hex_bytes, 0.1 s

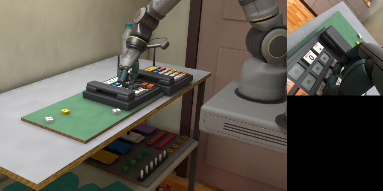R -34 343 962, 0 100 0, -56 0 -83, 1, tips 15 28 90, 15 47 91, 5 36 62. Base. Camera 1094, 1 36 93, 100 -4 0

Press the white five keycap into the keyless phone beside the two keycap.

7FF7FC824800800800FFF80182880080E7F07F8800800800800800800
